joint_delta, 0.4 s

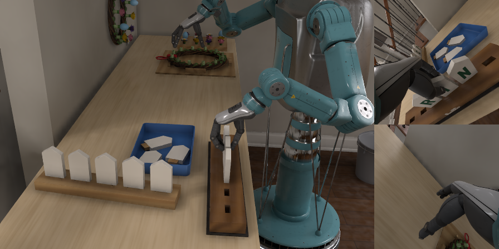R joints 54 38 -36 128 38 -107 51, 479 -197 203, 0 0 -100, 100 0 0, 96, tips 15 -12 123, 21 106 124, 4 106 125. L joints -2 44 30 113 54 -79 -10, 420 483 101, 3 4 -100, -99 10 -3, 12, tips 15 -30 124, 24 -57 126, 6 -57 125. Torso joints 293. Base. Camera 610 1462 658, -7 -89 -45, -100 7 2

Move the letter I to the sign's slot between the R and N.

L505510508508509485509526t500511500i500484500m500485500 B500500500
